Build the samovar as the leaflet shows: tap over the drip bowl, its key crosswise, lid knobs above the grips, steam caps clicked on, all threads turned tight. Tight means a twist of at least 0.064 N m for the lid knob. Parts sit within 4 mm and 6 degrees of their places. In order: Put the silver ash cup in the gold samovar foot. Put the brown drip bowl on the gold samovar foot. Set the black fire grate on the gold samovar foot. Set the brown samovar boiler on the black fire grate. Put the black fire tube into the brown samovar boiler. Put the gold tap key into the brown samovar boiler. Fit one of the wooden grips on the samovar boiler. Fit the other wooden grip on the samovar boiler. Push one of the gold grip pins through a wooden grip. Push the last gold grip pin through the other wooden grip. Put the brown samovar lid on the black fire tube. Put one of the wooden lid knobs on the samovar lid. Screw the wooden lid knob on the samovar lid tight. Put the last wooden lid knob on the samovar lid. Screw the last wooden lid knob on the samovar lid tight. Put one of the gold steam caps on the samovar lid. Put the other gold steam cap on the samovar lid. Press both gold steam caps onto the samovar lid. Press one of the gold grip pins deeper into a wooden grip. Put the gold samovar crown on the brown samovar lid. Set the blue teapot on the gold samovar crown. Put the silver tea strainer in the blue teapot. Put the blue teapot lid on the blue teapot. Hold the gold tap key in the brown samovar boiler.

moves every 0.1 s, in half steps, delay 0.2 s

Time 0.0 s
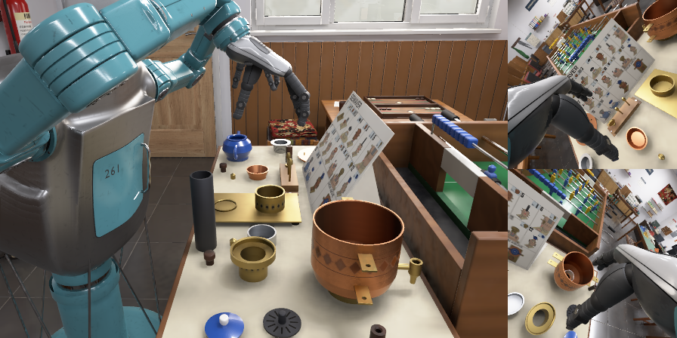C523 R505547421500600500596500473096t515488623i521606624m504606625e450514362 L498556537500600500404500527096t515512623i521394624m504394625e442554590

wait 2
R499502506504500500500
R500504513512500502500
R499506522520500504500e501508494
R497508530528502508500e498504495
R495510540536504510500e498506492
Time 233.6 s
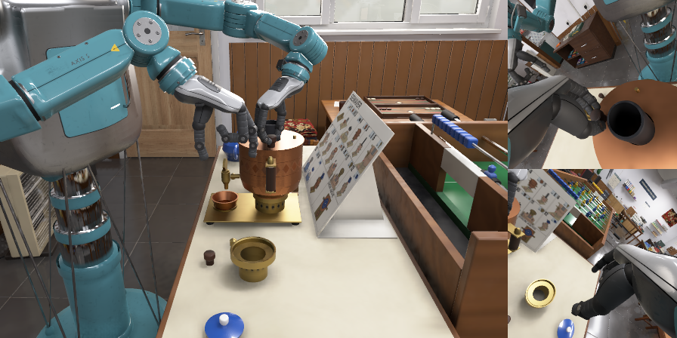C523 R486559409508600500599492491047t515504624i515589625m506544574e400535372 L508573470500600501558499581022t515472624i524435625m507435626e488511549

L499498497497426501500i500499500e496434529
L500498500498436499500m500499500e498428508
L499500502498440499500m500501500
L496502503500446500500t501502500m500501500e498444492
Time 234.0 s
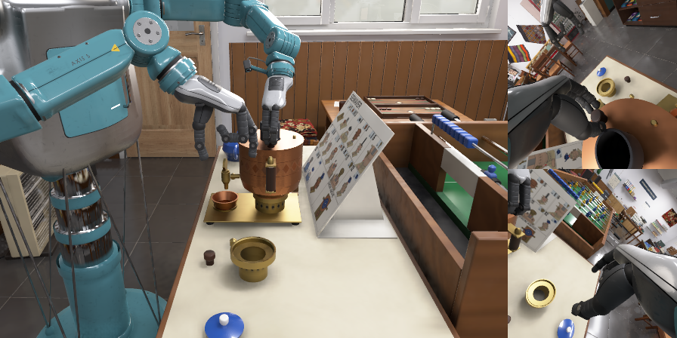C523 R486559409508600500599492491047t515504624i515589625m506544574e400535372 L508573469500600501500499600027t515473624i524432625m507432625e487498556

L496500503499448502500t501503500
L500498500500450500500t500501500
L500500500498448499500
L501500498500434500500
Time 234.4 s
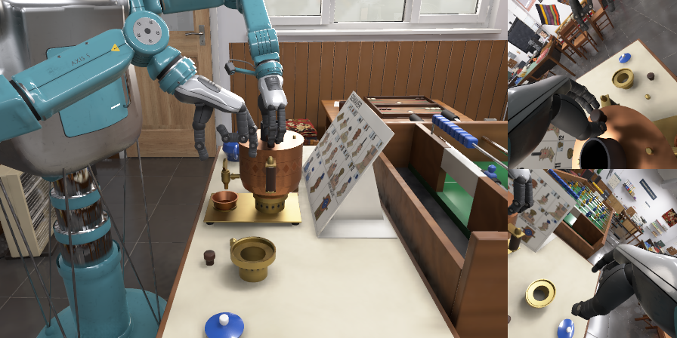C523 R486559409508600500599492491047t515504624i515589625m506544574e400535372 L507573470499600501457499591028t516475624i524432625m507432625e487491555

L501498498500412500500m500498500e508526477
L501498498499396497500
L501498498499390497500i500499500m500499500e512516430
L501500498501390498500
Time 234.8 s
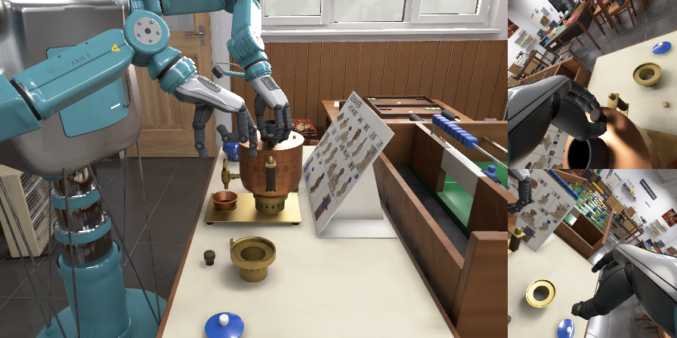C523 R486559409508600500599492491047t515504624i515589625m506544574e400535372 L508573470499600500414499551028t515475624i524432625m507431625e488496551

L501500498503390499500e505514401
L498500499502388501500
L498500499502388501500
L497502501502418501500e492520434
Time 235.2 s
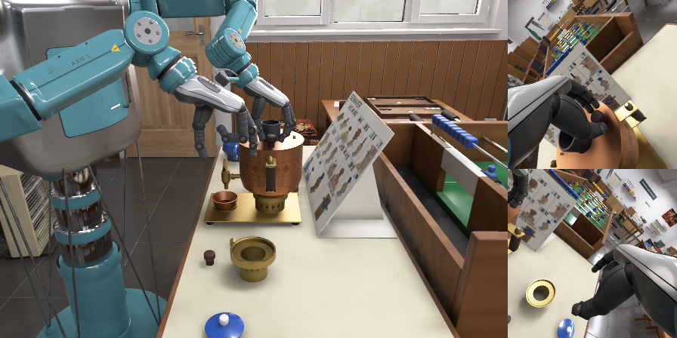C523 R486559409508600500599492491047t515504624i515589625m506544574e400535372 L508572470500600499404499473029t515475624i524431625m507431625e489500532

L496502500503462499500
hold
hold
hold
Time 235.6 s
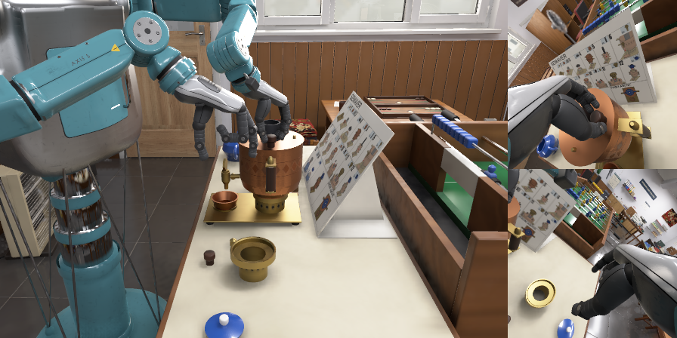C523 R486559409508600500599492491047t515504624i515589625m506544574e400535372 L508573470500600500420500440029t515475624i524431625m507431625e488503524

L502500501t500496500i500504500m500505500
hold
L502500501499502502500t500496500i500505500m500505500
Lt500501500i500501500m500501500
L500500500500502500500t500497499m500501499
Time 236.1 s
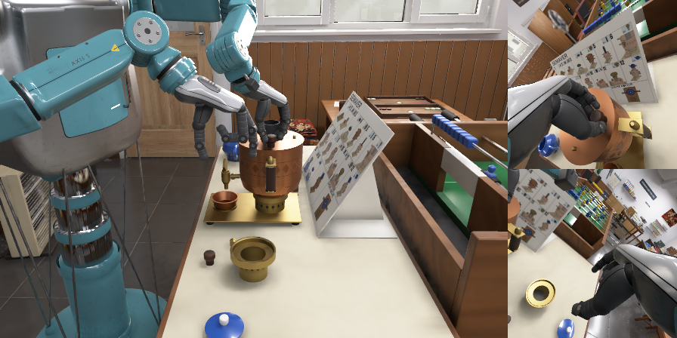C523 R486559409508600500599492491047t515504624i515589625m506544574e400535372 L508573470500600500420500440022t516472624i524435625m507435625e488503524

L500500500500510500500t500493498i500502499m499502499
L500500500500544500500t500491498m499503499
L500500500500580500500i500503499m500503499
L502500501500602500500m500504499e506474582
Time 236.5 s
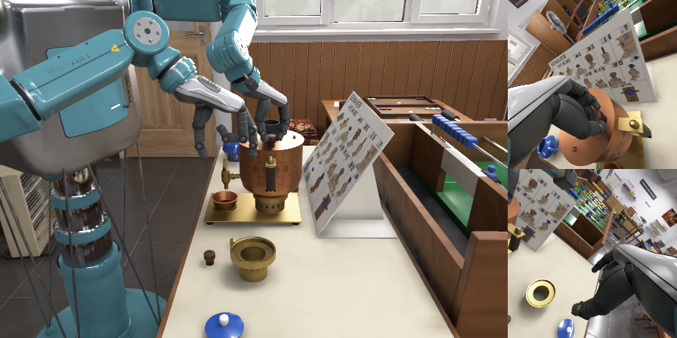C523 R486560409508600500599492491047t515504624i515589625m506544574e400535372 L508573469499600500412499452018t516470624i524437625m506437625e489502527

L500500500500610500500i499503500
L500500500499612502500e495478595
L499500502499610502500t499493499m500504499
L499502502497606501500e487482575
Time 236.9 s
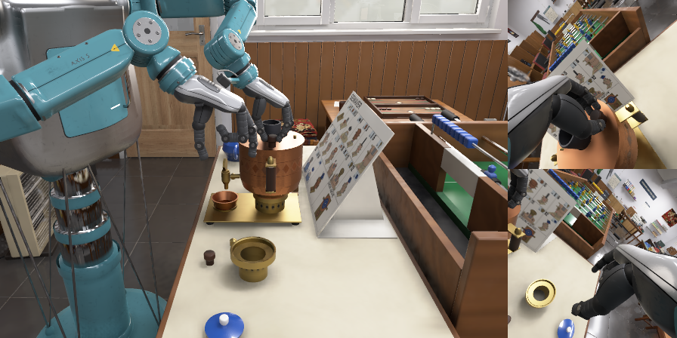C523 R486559409508600500599492491047t515504624i515589625m506544574e400535372 L508573469500600501401500517017t516469624i524437625m506437625e489497544

L499502502499602502500
L499502502499584502500e492464519
L500502500497562501500
L500502500499548502500
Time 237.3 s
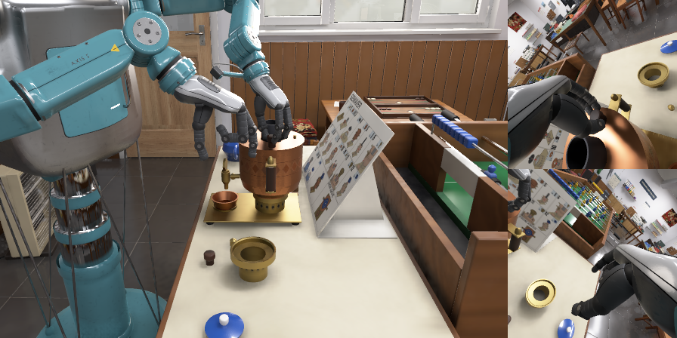C523 R486560409508600500599492491047t515504624i515589625m506544574e400535372 L508573470500600501439499580017t516469624i523437625m506437625e487492555

L500502500500544500500
L503502499500544500500e502514501
L501502498500550500500e503558520
L500502500499558502500t500494498e502582522
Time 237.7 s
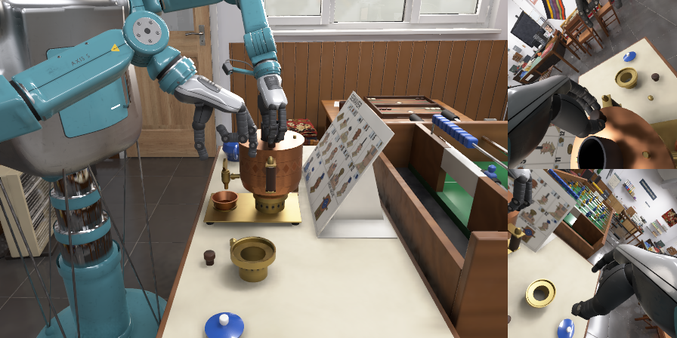C523 R486559409508600500599492491047t515504624i515589625m506544574e400535372 L508572470500600500471500596017t515469624i523437625m506437625e487489554

L500502500499560502500i500502499e502582505
L500502500500566500500e502576488
L499502502500586500500t499493498
L502502501500604500500i500503499m500505498
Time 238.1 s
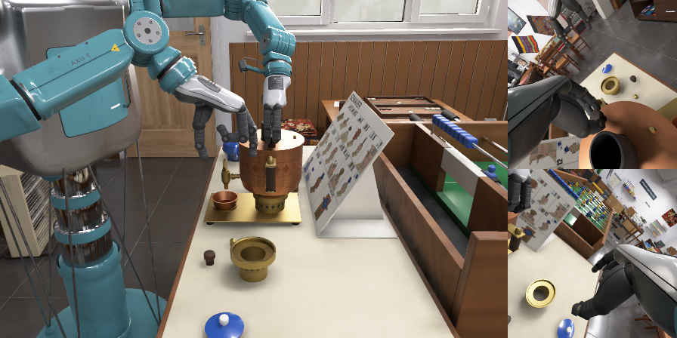C523 R486559409508600500599492491047t515504624i515589625m506544574e400535372 L508572470499600500512500599017t516470624i523438625m506437625e487505555

L500502500500610500500
L500500500498598499500
L498500499500558500500
L500500500
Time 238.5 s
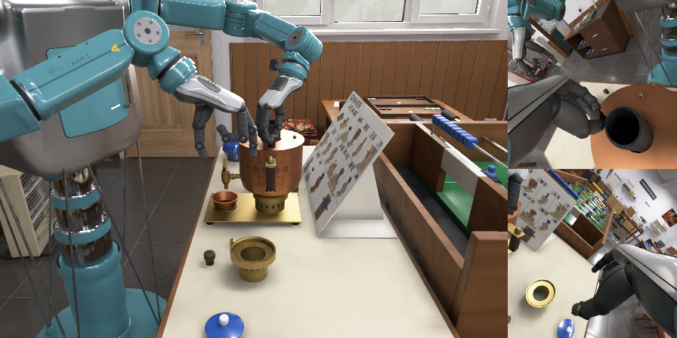C523 R486559409508600500599492491047t515504624i515589625m506544574e400535372 L508573470499600499580501561017t517469624i524438625m506438625e489512537

hold
hold
Lt498495499i499502500m500502499
L502500501500492500500t500499500i500501500m500501500
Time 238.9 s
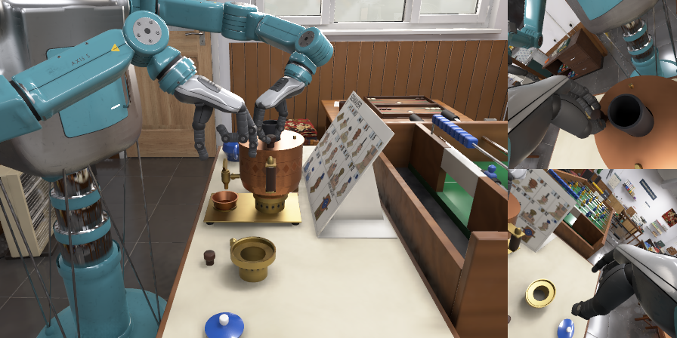C523 R486559409508600500599492491047t515504624i515589625m506544574e400535372 L508573470499600500584501554017t517469624i524437625m506438625e488513534

L502502501500456500500t500501500i500499500m500499500e501490550
L502502501501416498500t500502500i500499500m500499500
L499500502500396500500t500502500i500498500m500498500
L500500500500396500500t500503500i500498500m500498500e489472589
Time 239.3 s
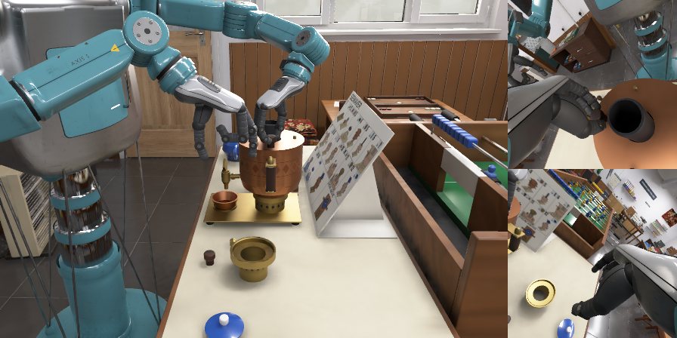C523 R486559409508600500599492491047t515504624i515589625m506544574e400535372 L508573470500600501564499577020t516471624i524435625m506436625e489511544

L501498498498410499500i500497500m500498500e492450557
L498498499498428499500i500499500e496434529
L499498502497438501500t501502500e498428508
L499500502499440502500
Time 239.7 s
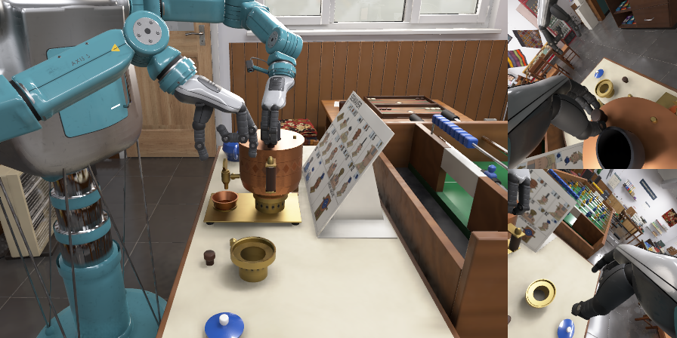C523 R486559409508600500599492491047t515504624i515589625m506544574e400535372 L508573469500600501499499600025t516473624i524433625m506434625e487501556

L499502502500444500500
L497500501500448500500t501502500
L498498499498450499500
L500500500500448500500
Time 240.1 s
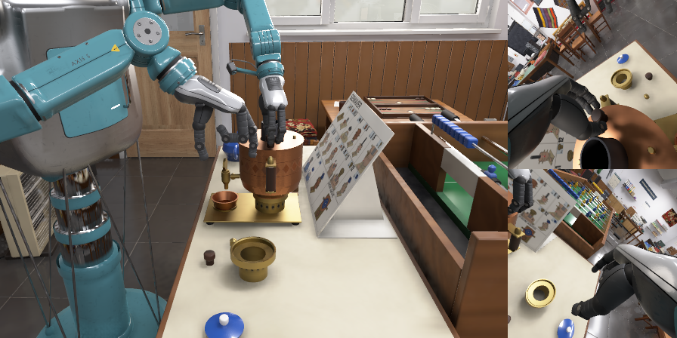C523 R486559409508600500599492491047t515504624i515589625m506544574e400535372 L508573470499600501465499594026t517474624i524433625m506433625e487490555

L500500500500432500500t499500500i500499500m500498500
L501498498500410500500e508528477
L502498496499396497500i500498500
L502498496499390497500t499500500e513518425
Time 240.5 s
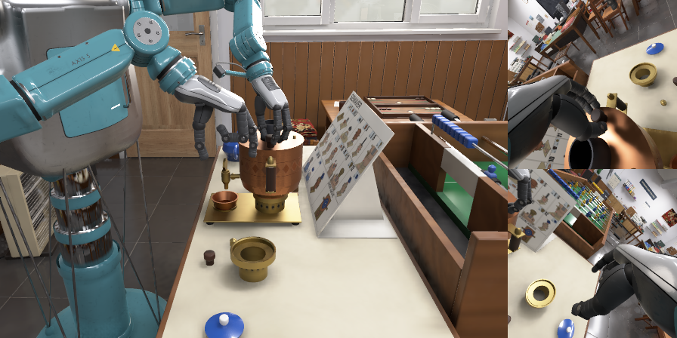C523 R486559409508600500599492491047t515504624i515589625m506544574e400535372 L508573470499600500418499558028t516475624i524432625m506432625e488495553

L501500498501388498500
L500500500503388499500e504516403
L500500500502390501500
L498500499502392501500
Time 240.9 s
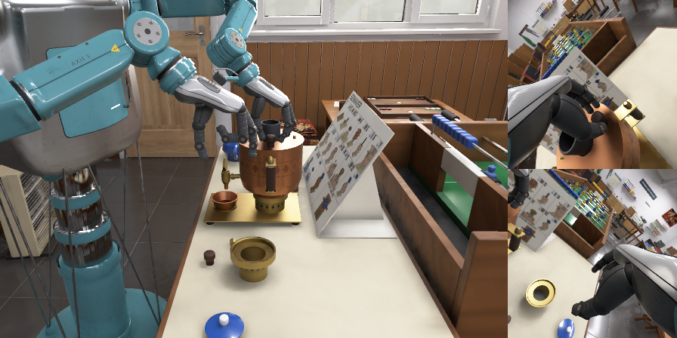C523 R486559409508600500599492491047t515504624i515589625m506544574e400535372 L508572470500600499402499481029t515475624i524431625m506432625e489499537

L497502501502422501500e492518434
L497502501503464499500
hold
hold
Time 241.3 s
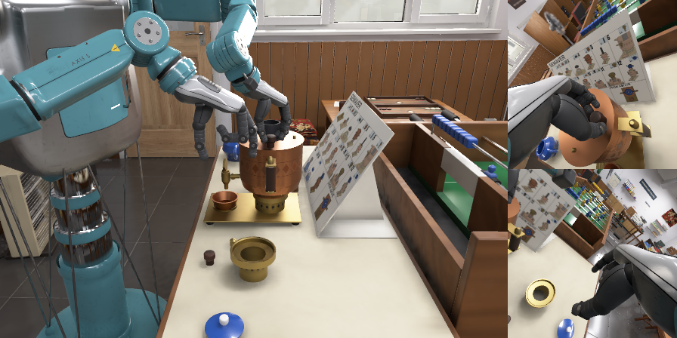C523 R486559409508600500599492491047t515504624i515589625m506544574e400535372 L508573470500600500420500440029t515475624i524431625m506432625e488503524

L499500497i500501500m500501500
L499500497500502500500t500496500i500505500m500505500
hold
L500500500500502500500i500505500m500505500
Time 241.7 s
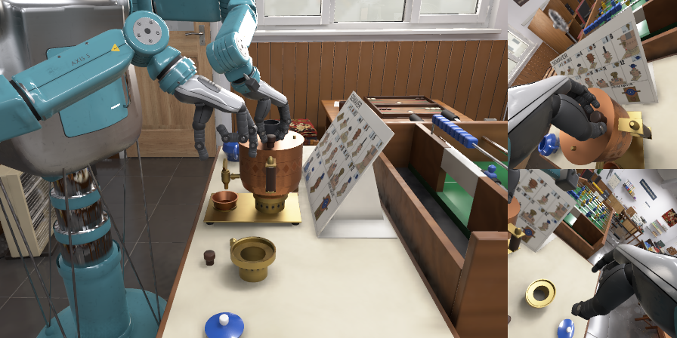C523 R486559409508600500599492491047t515504624i515589625m506544574e400535372 L508573469500600500420500440024t515473624i524434625m506434625e488503523

L500500500500504500500t500497500i500505500m500505500
L500500500500508500500t500498500i499501500m500501500
L500502500499528502500t500493498i499502499m500503498
L500502500499552502500t501487496i499504498m500505497
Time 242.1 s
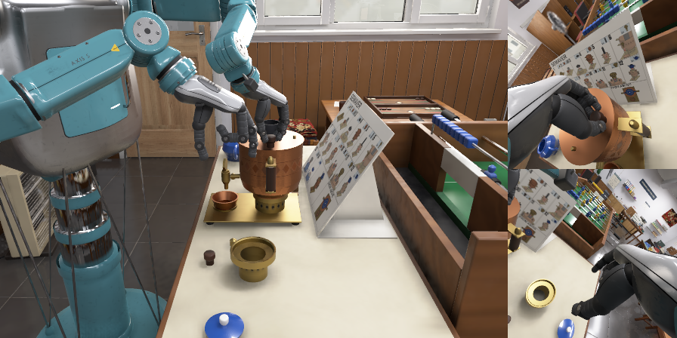C523 R486559409508600500599492491047t515504624i515589625m506544574e400535372 L508573469500600500418500443019t516472624i524438625m506437626e488502524

L502500501500566500500m500506497
L502500501500572500500t499488497i499505499m500507498e505480559
L500500500500574500500
L500500500500574500500t495489497
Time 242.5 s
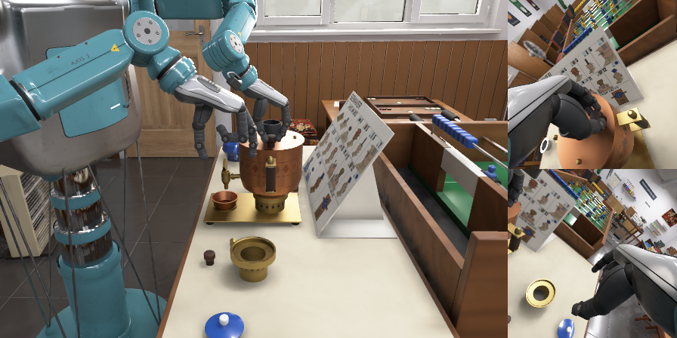C523 R486560409508600500599492491047t515504624i515589625m506544574e400535372 L508573469500600500401500483015t519469624i523439624m506438625e489500534

L500500500499574502500e497488566
L501500503499568502500
L501500503498544499500
Lt492489497i500502499
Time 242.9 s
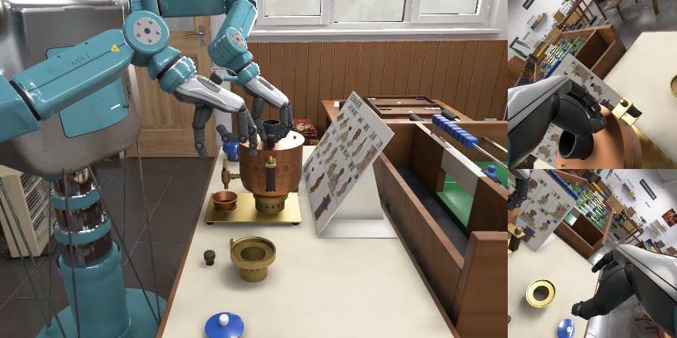C523 R486559409508600500599492491047t515504624i515589625m506544574e400535372 L507573469500600500406500535014t520468624i523441625m506438625e489497546

hold
hold
Rt500499500i500501500m500500501 Lt490490496
Rt500496501i502505501m500501512
Rt500490500i505509501m499509532
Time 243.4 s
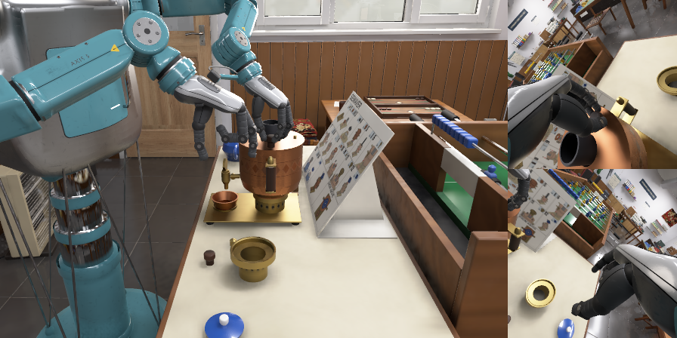C523 R486559409508600500599492491048t515504625i515590625m506543575e400535372 L507572469500600499409501542013t520468624i523441624m506438625e489497548

Rt500487499i506510500m499538546
Rt500488498i506510498m501559536
Ri504507498m502552517
Rm501525502
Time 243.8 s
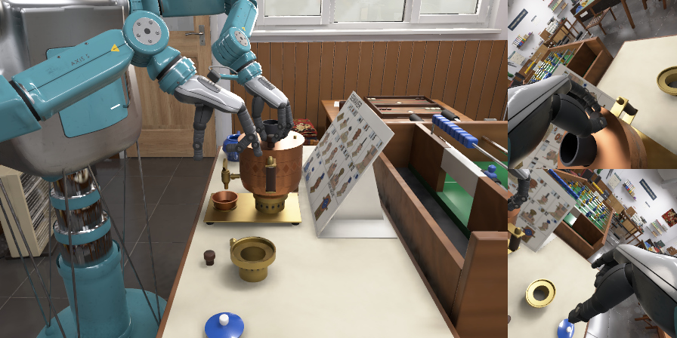C523 R486559409508600500599492491084t515491624i521601625m505577623e400535372 L507572469500600499409501542014t520468624i523441624m506438625e489497548

Rm500510500
Rm500504500
R497510505500494500500t500505501i500491501m500494500 Lt495495499i500501500m500503499
R492528511500486500500t500511501i500485501m500489499 Lt501500500i500501500m500501500
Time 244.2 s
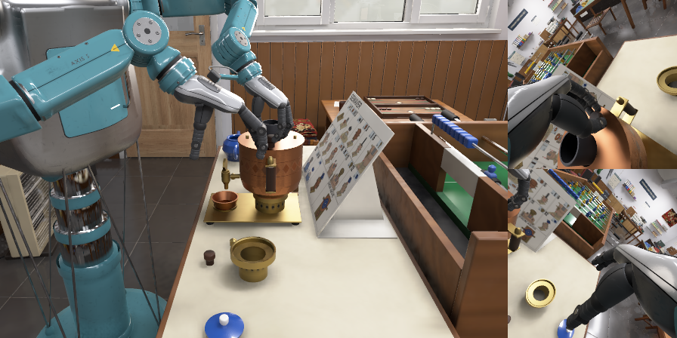C523 R486559409508600500599492491096t515488623i523606624m506606626e400535372 L507572469500600499409501542014t520468624i523441624m506438625e489497548

R486546518500478500500t500513501i500486501m500489500 Lt500501500i500499500m500499500
R482558525500470500500t500513500i500488500m500488500 Lt499501500i500498500m500498500
R479566527500466500500t500512500i500488500m500487500 L501490503t499502500i500497500m500497500
R480570525500464500500t500512500i500489500m500488500 L502470501t499502500i500497500m500497500
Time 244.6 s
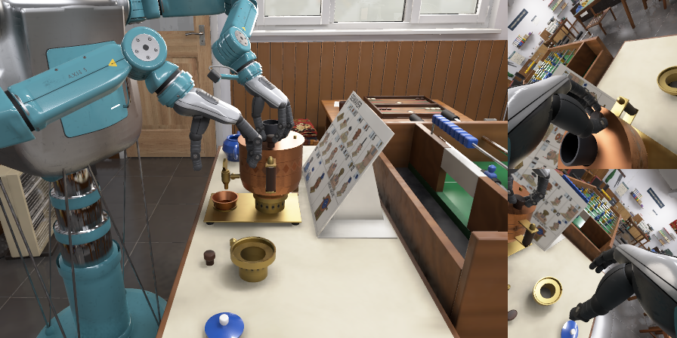C523 R483570413508600501599492509070t515504624i523587625m506590625e396538371 L508572469500600500409500541018t521471624i524439625m506436625e489497549

R479570527502464501500t500512500i500488500m500488500 L504450505t499503500i500497500m500497500e495466513
R478568529502464501500t500511500i500495500m500489500 L509440516t498502500i500497500m500497500e491458525
R475568530500464500500t500509500i500495500m500495500 L523450537499502497500t497501500i500497500
R474568532500464500500t500502500m500496500 L537478563497502496500t497501501i500497501
